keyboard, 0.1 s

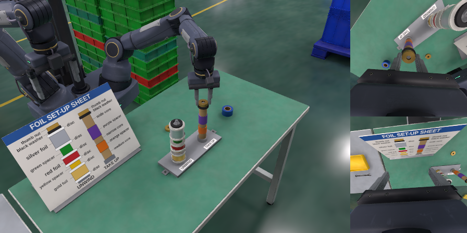R -370 485 749, 0 100 0, 68 0 73, 110. L 78 683 912, 0 100 0, -100 0 -6, 36. Base. Camera 1699, -3 64 77, 100 4 0

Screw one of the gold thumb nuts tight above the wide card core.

L> e12 x10
